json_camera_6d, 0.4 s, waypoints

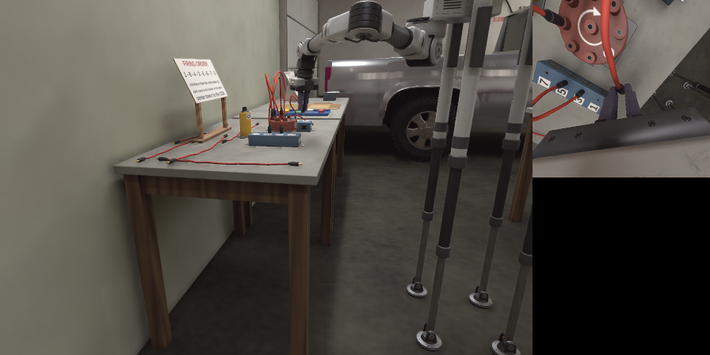R 153 -294 1417, -3 92 39, 87 -17 47, 14. Base. Camera 1102, -3 -95 -31
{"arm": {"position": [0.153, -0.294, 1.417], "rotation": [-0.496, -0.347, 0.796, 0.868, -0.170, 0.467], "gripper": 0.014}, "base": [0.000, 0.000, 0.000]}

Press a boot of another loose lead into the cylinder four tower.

{"arm": {"position": [0.112, -0.312, 1.439], "rotation": [-0.636, -0.670, 0.382, 0.672, -0.239, 0.701], "gripper": 0.000}, "base": [0.000, 0.000, 0.000]}
